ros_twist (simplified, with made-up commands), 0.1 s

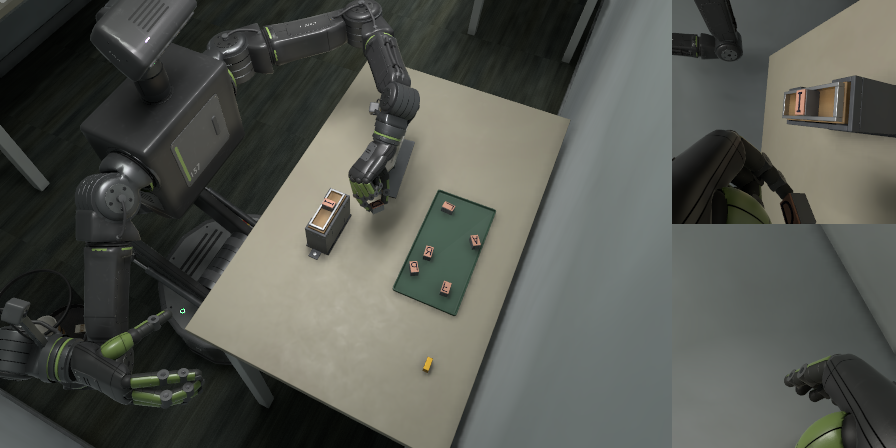R 390 -413 367, 52 82 -24, 85 -49 17, 96, tips 15 -12 123, 21 106 124, 4 106 125, -13 107 122, -28 104 102. L 478 76 133, 45 -31 -84, 60 80 3, 13, tips 15 -26 124, 16 -64 126, 7 -45 63, -10 -42 56, -22 -42 51. Base. Camera 715 -511 1079, -26 45 -85, 89 46 -3

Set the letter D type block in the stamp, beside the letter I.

right_twist: {linear: {x: 0.000, y: 0.000, z: 0.000}, angular: {x: 0.00, y: 0.00, z: 0.00}}
right_gripper: {position: 0.096}
right_thumb: {thumb_x: 0.000, thumb_y: 0.000, thumb_z: 0.000}
right_index: {index_x: 0.000, index_y: 0.000, index_z: 0.000}
right_middle: {middle_x: 0.000, middle_y: 0.000, middle_z: 0.000}
right_ring: {ring_x: 0.000, ring_y: 0.000, ring_z: 0.000}
right_little: {little_x: 0.000, little_y: 0.000, little_z: 0.000}
left_twist: {linear: {x: -0.118, y: -0.009, z: 0.026}, angular: {x: 0.21, y: 0.12, z: -1.19}}
left_gripper: {position: 0.000}
left_thumb: {thumb_x: 0.000, thumb_y: 0.000, thumb_z: 0.000}
left_index: {index_x: 0.000, index_y: 0.000, index_z: 0.000}
left_middle: {middle_x: 0.000, middle_y: 0.000, middle_z: 0.000}
left_ring: {ring_x: 0.000, ring_y: 0.000, ring_z: 0.000}
left_little: {little_x: 0.000, little_y: 0.000, little_z: 0.000}
cmd_vel: {linear: {x: 0.000, y: 0.000}, angular: {z: 0.00}}
